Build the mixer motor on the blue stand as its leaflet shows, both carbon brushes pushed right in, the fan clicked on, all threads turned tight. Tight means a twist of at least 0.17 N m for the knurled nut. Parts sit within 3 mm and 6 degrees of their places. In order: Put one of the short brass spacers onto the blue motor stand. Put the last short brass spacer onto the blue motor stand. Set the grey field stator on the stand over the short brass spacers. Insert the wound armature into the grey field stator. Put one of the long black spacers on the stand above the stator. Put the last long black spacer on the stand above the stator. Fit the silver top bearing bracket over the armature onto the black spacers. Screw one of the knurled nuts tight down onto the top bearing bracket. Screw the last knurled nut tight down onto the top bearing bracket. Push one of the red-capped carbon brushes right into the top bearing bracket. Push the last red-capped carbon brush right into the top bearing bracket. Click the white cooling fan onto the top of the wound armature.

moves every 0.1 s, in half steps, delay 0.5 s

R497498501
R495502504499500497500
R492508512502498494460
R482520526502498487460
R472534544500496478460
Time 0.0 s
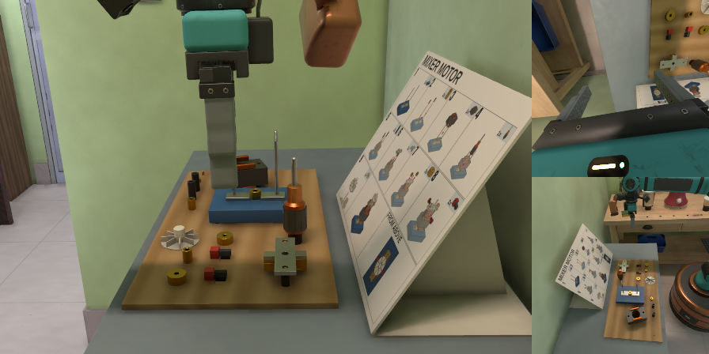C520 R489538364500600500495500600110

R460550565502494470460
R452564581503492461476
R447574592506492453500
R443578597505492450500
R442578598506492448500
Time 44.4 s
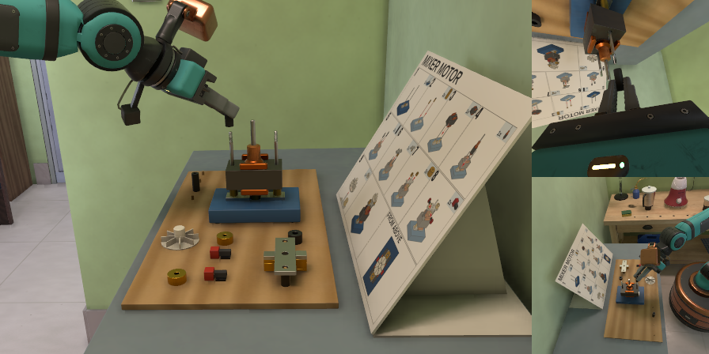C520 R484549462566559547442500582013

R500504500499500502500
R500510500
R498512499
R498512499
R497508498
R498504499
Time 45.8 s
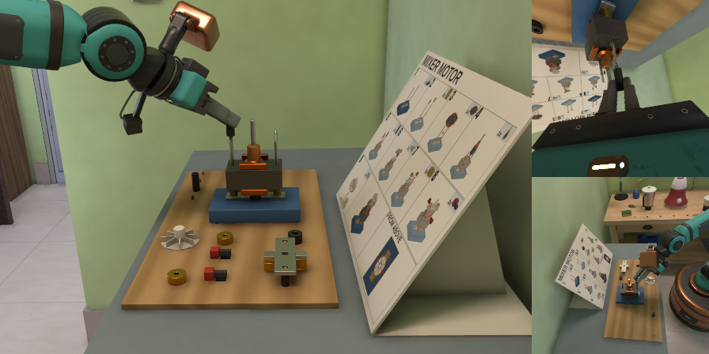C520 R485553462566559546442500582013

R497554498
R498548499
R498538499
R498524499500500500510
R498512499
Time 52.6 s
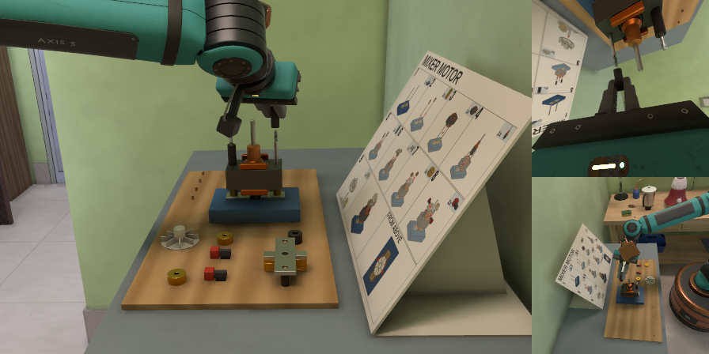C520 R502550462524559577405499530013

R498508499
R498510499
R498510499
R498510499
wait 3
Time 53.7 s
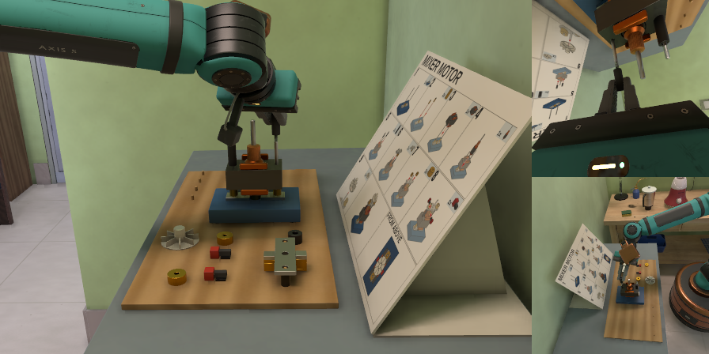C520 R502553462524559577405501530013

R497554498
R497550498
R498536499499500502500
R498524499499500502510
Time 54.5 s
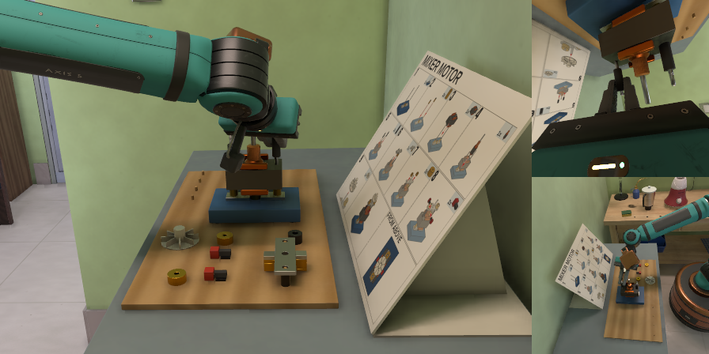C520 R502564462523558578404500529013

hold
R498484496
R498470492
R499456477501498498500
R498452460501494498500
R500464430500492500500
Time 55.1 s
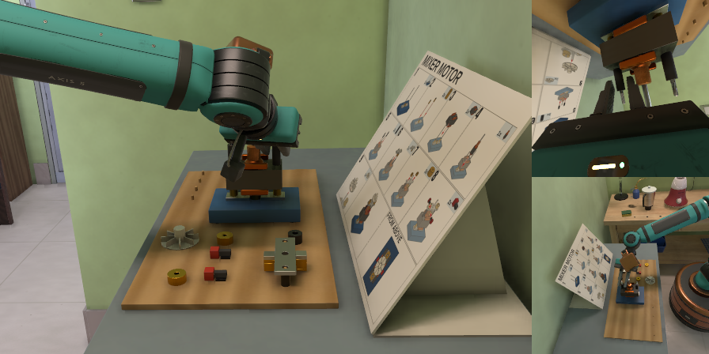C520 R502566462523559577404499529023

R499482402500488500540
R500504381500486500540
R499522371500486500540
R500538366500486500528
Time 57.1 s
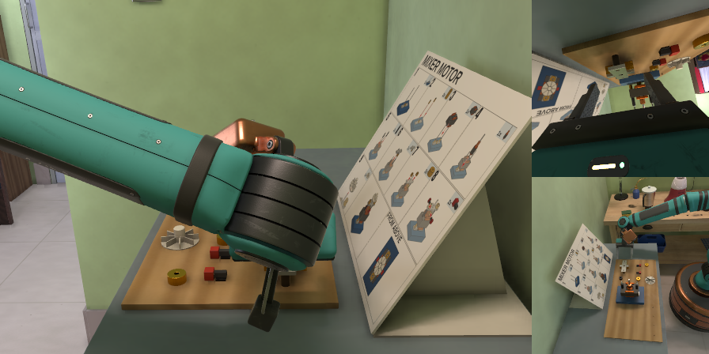C520 R503581402504559581400501505078

hold
R499498502
hold
hold
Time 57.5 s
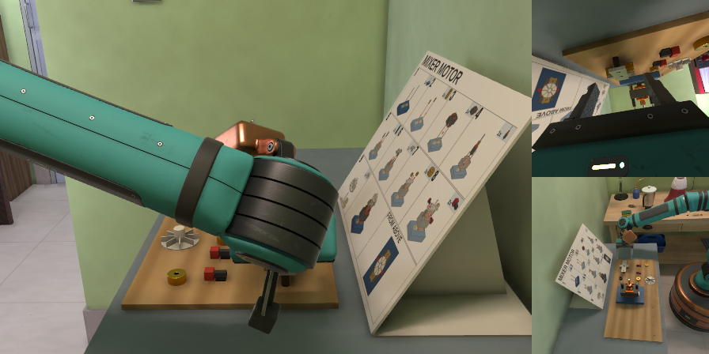C520 R503582402504559581400501505078

R497502508500498500500
R499510516
R498520530
R499528543502498501500
R498530545
R498528542
R498520530
R498512520
R498504511
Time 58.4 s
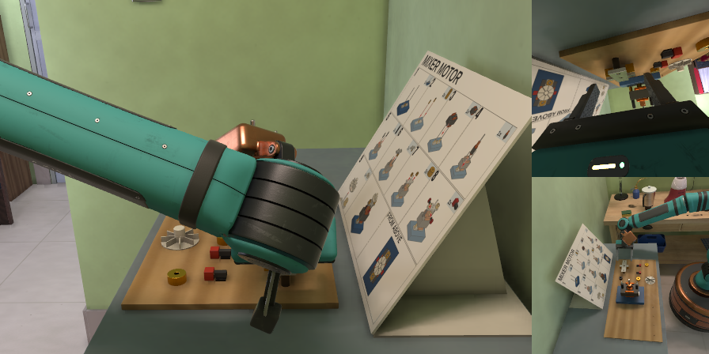C520 R503583404503559581400500504078

hold
hold
hold
R498498499498496499500
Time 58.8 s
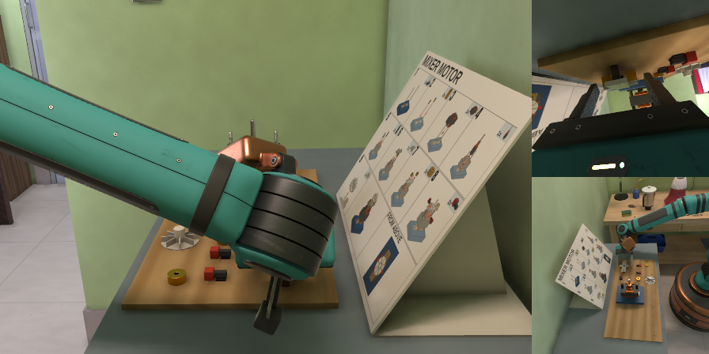C520 R503589411502559581400500503078

R499498497498492499500
R499498497498490499500
R499496497500490500500
hold
hold
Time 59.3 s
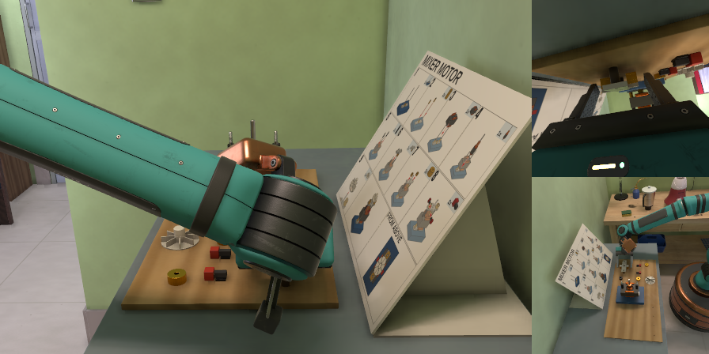C520 R503589412502558581400500503078

R497498501
R497498501500500500460
R497498501500500500460
R497498501500500500460
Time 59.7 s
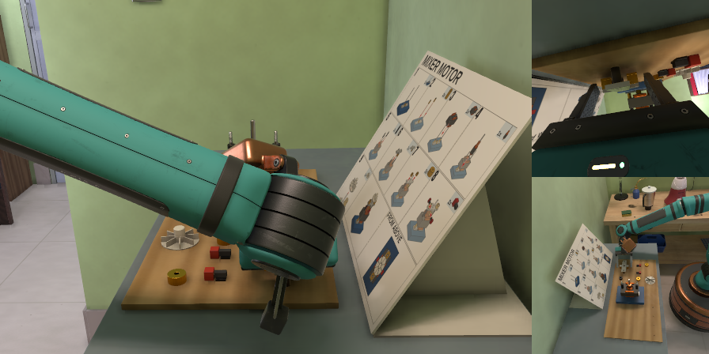C520 R503589412499559581400500499078

R497498501500500500490
R497496501500500500490
R497484501500500500490
R499470502500502500500
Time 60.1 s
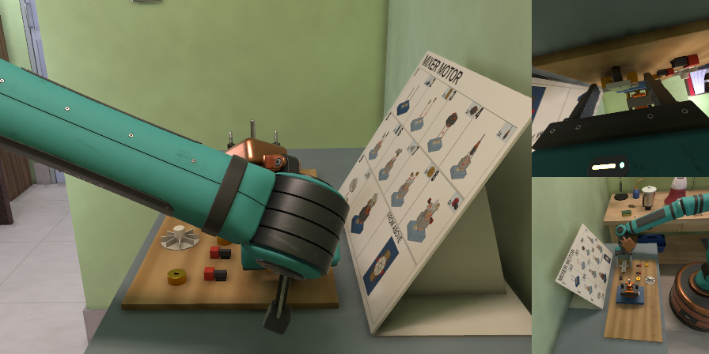C520 R503589412498559581400500497070

R498448506500510500500
R499432512500522500500
R500422522501534498500
R498422530501544498500
R497428539501550498500
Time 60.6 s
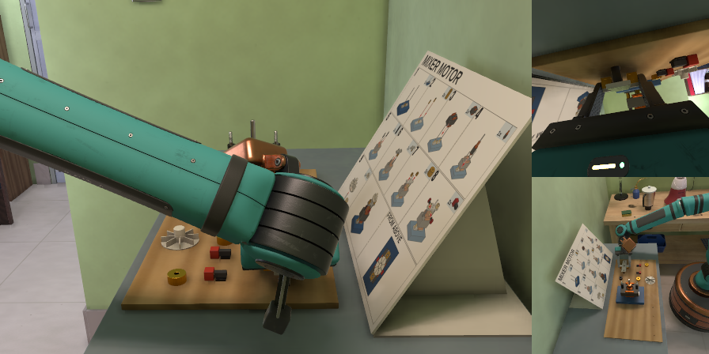C520 R503589412498559581400500497058

R494432547500552500500
R492436550501552498500
R493440553499552497500
R490444554499552497500
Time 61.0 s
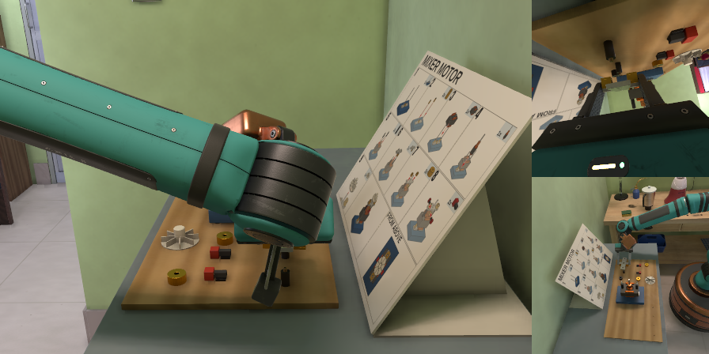C520 R503578414507559580400500509058

R490446556501552498500
R488450557501552498500
R488454560501552498500
R485454560499552497500
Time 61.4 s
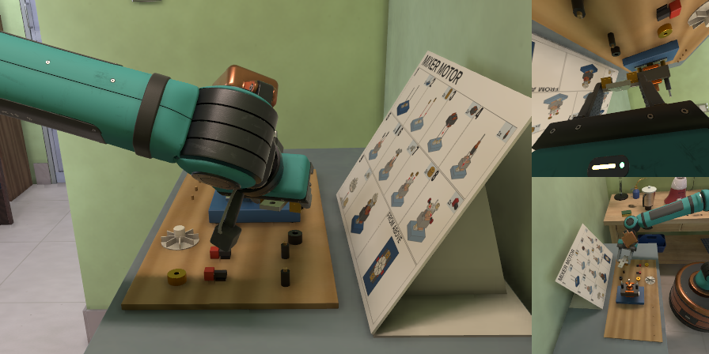C520 R503569420527559576406500534058

R485456560498550499500
R486458556501548498500
R487462554501544498500
R486464551501542498500
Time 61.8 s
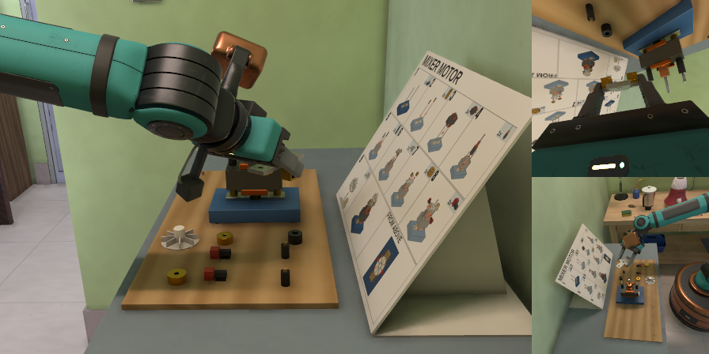C520 R502561429548559565420500560058

R486466551501540498500
R486470549501540498500
R485474550501542498500
R484476552501542498500
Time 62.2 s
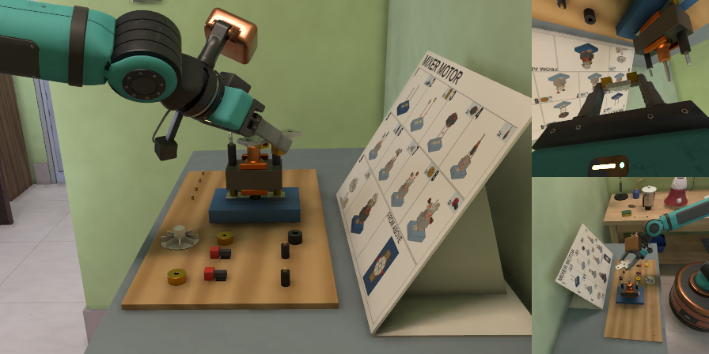C520 R500553440566560546443500582058

R484482555501546498500
R483492556501546498500
R483506549499544497500
R488518535499540497500
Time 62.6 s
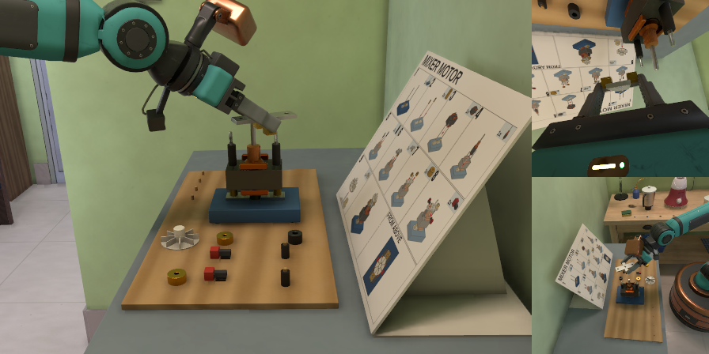C520 R498549448575559530463500593058

R492526519499530497500
R494526508501518498500
R496520502500508500500
hold
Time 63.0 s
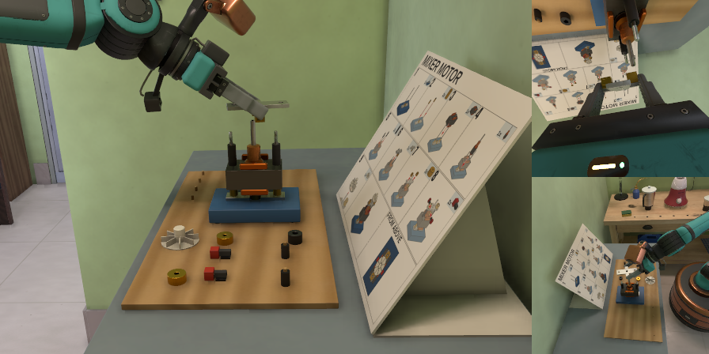C520 R495547457580559510487500599058

hold
hold
hold
hold
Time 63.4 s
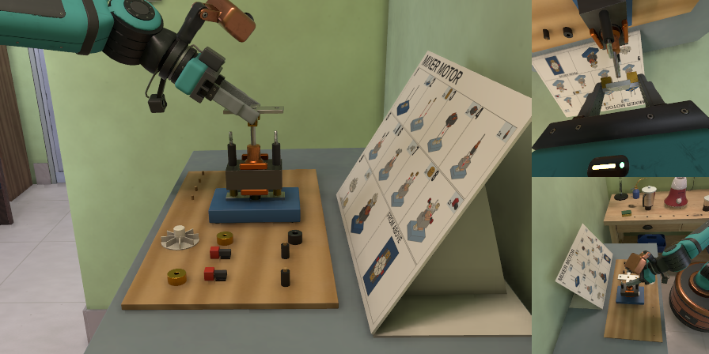C520 R494551461581558497503500600058

hold
R498496496
hold
hold
R498496496
R498496496
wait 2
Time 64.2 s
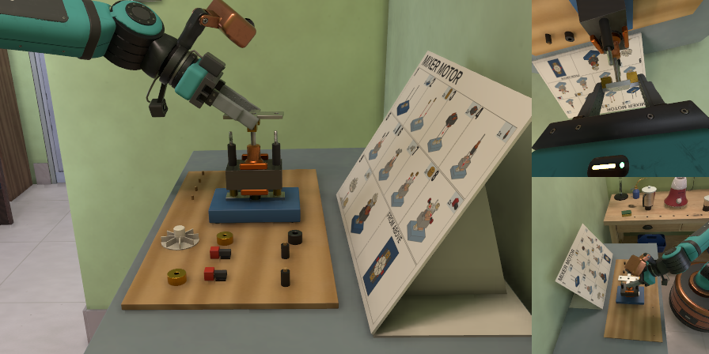C520 R494552461581559496504501600058

hold
R497498498
R497502498
R497506498
R498508499
R498510499
R498508499
R497508498
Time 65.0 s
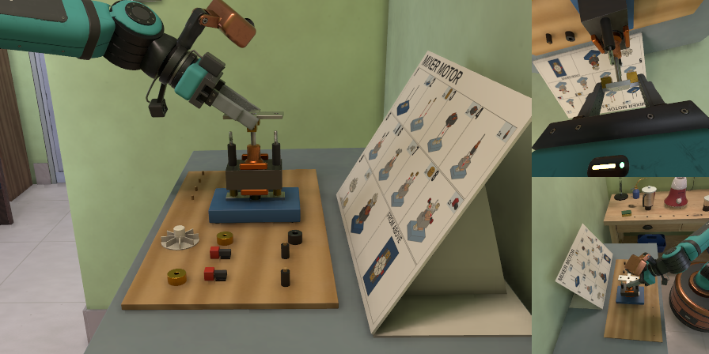C520 R494552461581559496504501600058

R498508496
R498508496
R498508496
R498510496
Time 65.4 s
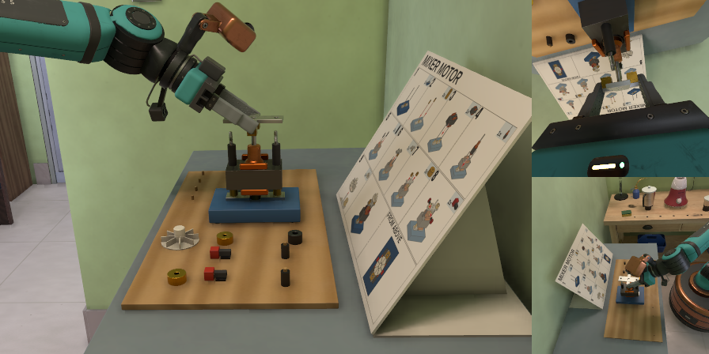C520 R494554461581559496504501600058

R497510498
R497512498
R498510499
R498512499
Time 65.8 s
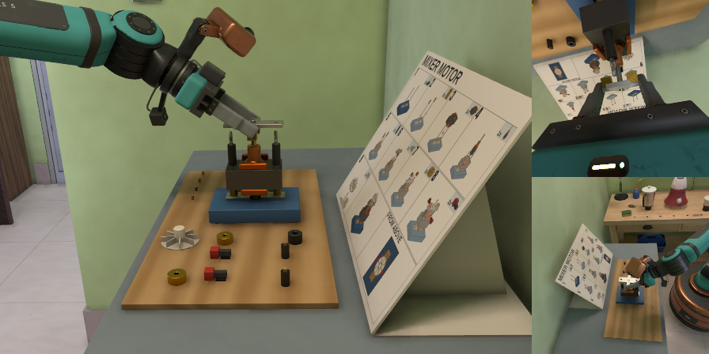C520 R494556461581559497504501600058

R498516499502500501500
R498498499500500500500
hold
hold
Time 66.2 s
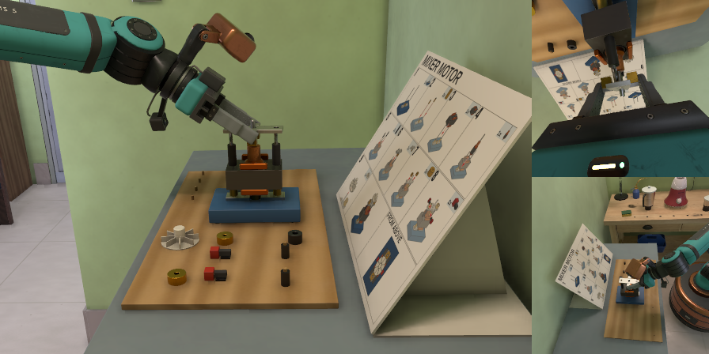C520 R494558461581558496504501600058

hold
R499496497502500501500
hold
hold
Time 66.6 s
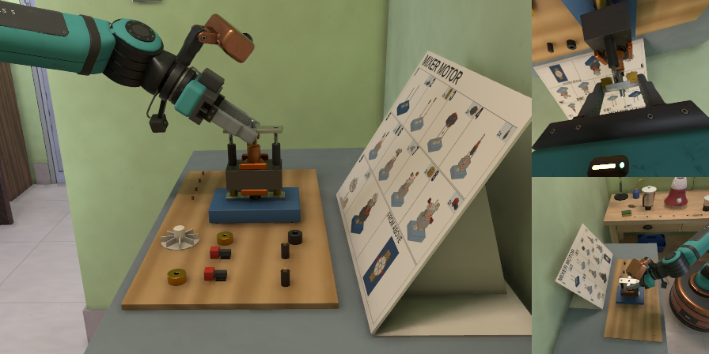C520 R494558461582558496504500600058

R497494498
R497488498
hold
hold
hold
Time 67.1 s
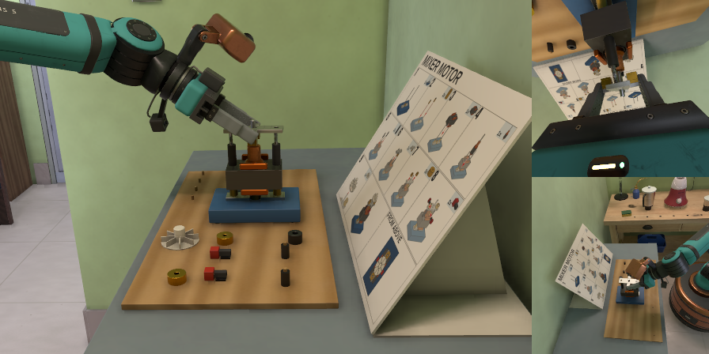C520 R494558461581558497504500600058

R498496499500500500500
hold
hold
R499496497
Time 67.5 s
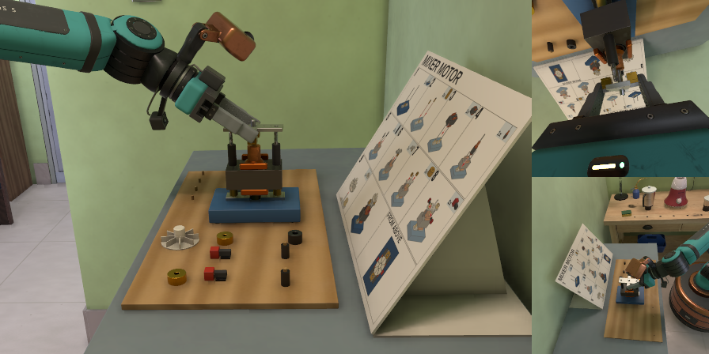C520 R494557461581558497504500600058

R499498497
R502502497
R499504497
R499508497
R498508499
R498508499
R498512499
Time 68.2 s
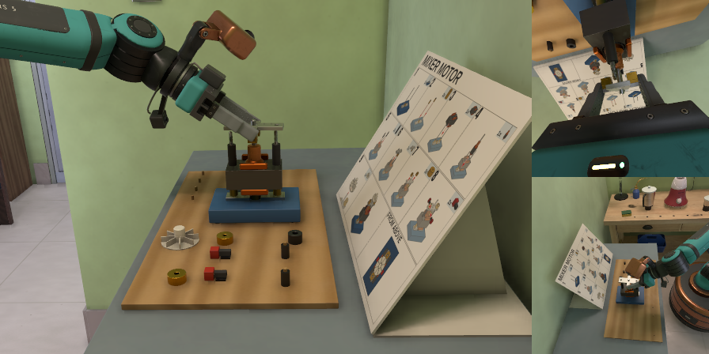C520 R494557461581558497504500600058

R497516498
R498498499
hold
hold
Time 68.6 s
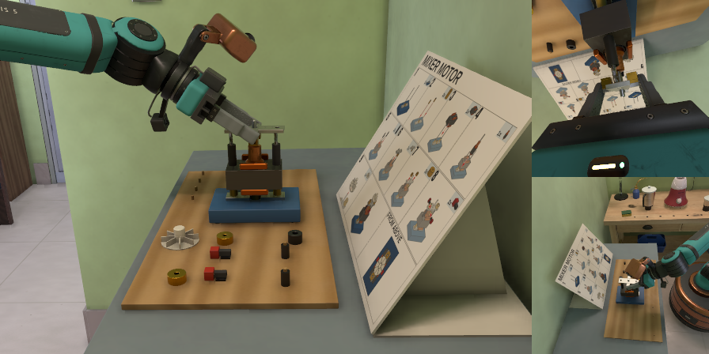C520 R494558461581558497504500600058

hold
hold
hold
R499492497
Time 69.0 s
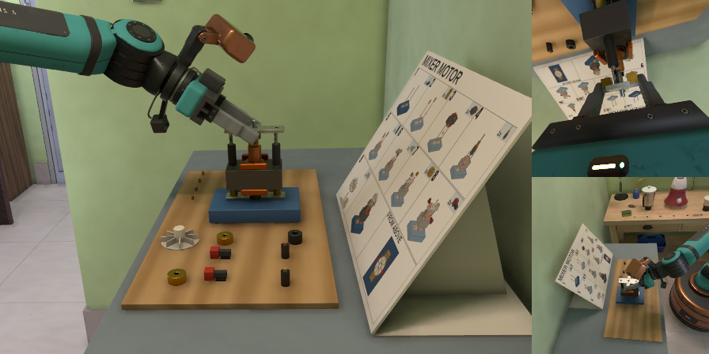C520 R494558461582557496505500600058

R499488497
hold
hold
R497494498
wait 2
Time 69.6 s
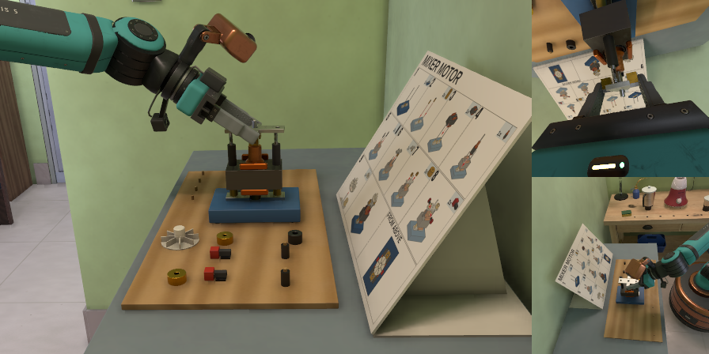C520 R494558461581558497504500600058

R497498498
R492500497
R489502498
R491504499
R494506498
R498508499
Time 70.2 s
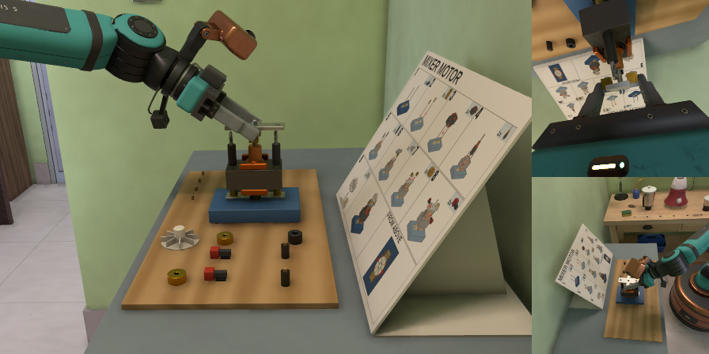C520 R494557461581558497504500600058

R499508497
R499512497
R499514497
R499512497
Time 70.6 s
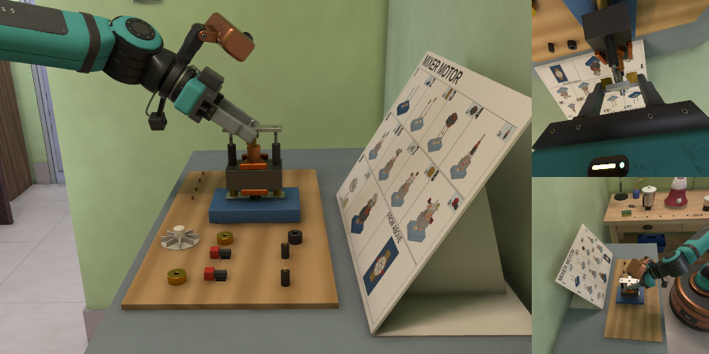C520 R493558461581558497504500600058

R499510497
R499510497
R499510497
R499510497
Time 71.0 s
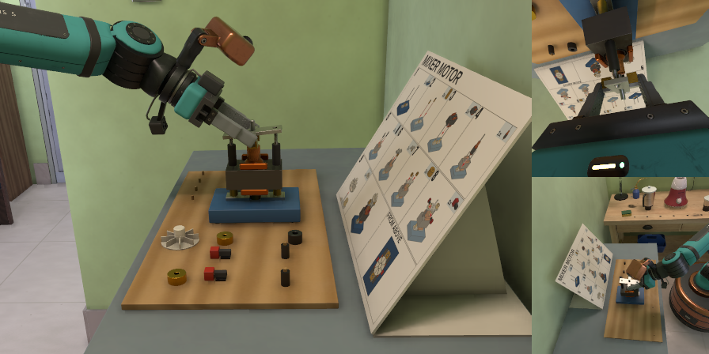C520 R493560461581558497504500600058

R499508497
hold
hold
hold
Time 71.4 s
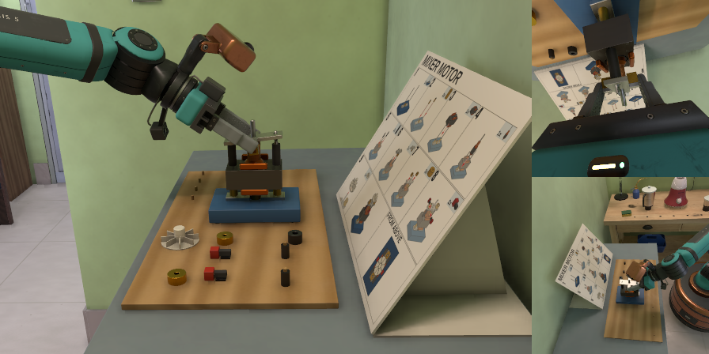C520 R494562461581558497504500600058

R498498499
R498494499
hold
hold
hold
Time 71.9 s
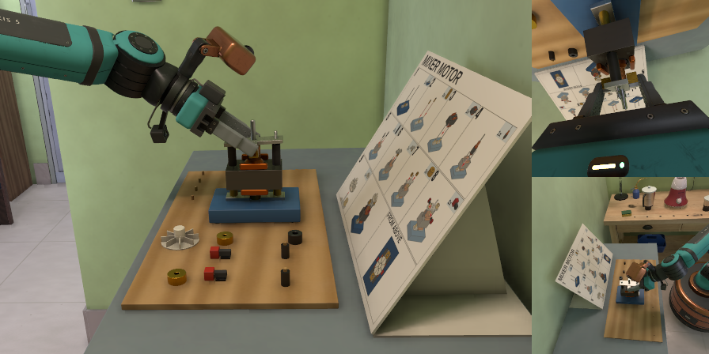C520 R494563461581558497504500600058

hold
R499498497
R499500497
R499502497498500499500
R499502497
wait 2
R499496497
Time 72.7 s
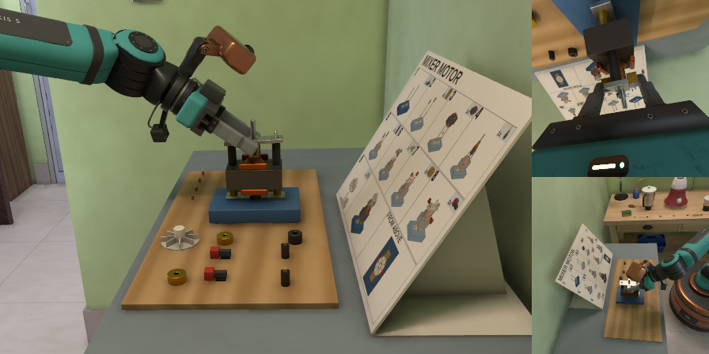C520 R494563461581558497504500600058

R499492497
R499490497501500498500
hold
hold
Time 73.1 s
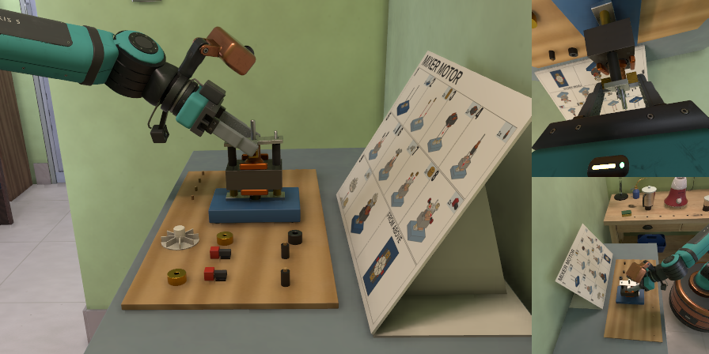C520 R494563461581558496504501600058

hold
hold
R499498497501500503500
R499498497500500507500
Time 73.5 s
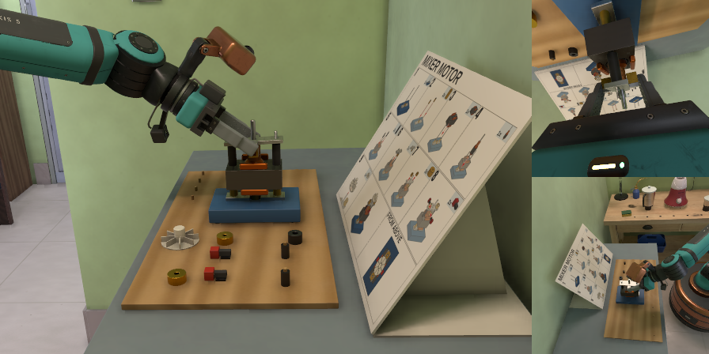C520 R494563461581558496504501600058

R498502499502500508500
R498504499
R498506499501500503500
hold
hold
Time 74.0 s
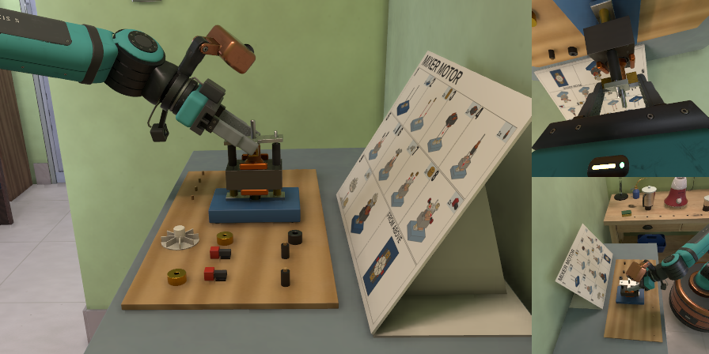C520 R494563461580559497504500600058

hold
R498500499
R498496499
R498494499
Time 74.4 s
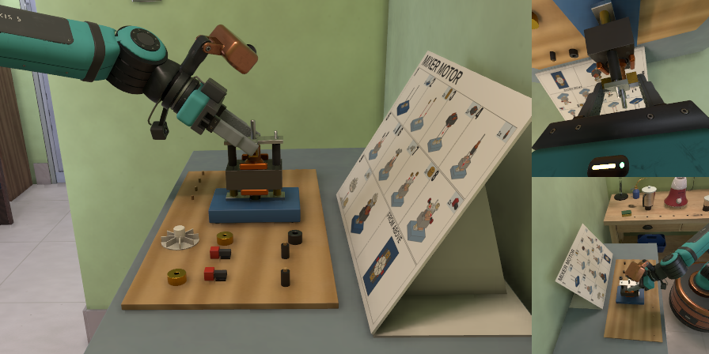C520 R494563461579561497504500600058

hold
hold
hold
hold
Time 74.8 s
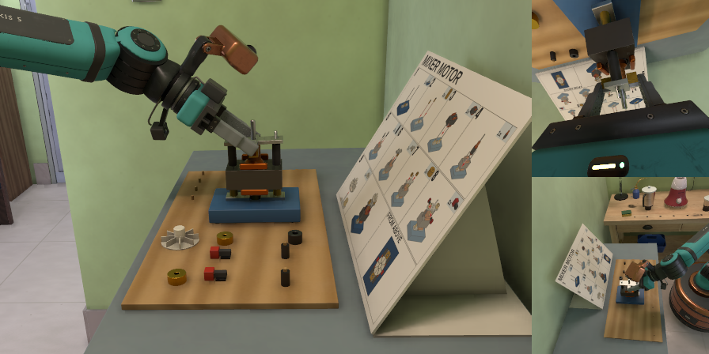C520 R494563461579561497504500600058

R499498497502500501500
hold
R499502497502500504500
R499504497
R498504499
R498502499
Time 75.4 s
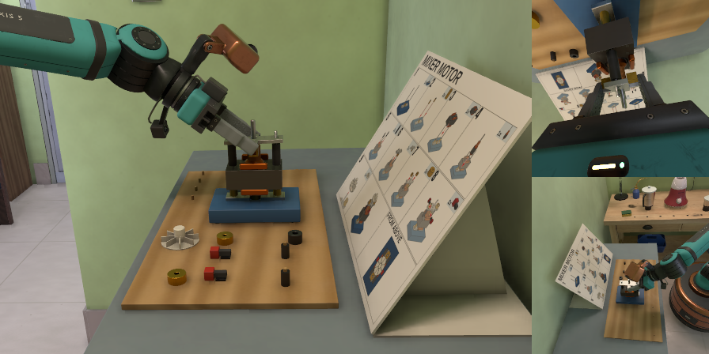C520 R494563461579562497504500600058

hold
hold
R499500497500500500510
R499498497500500500509
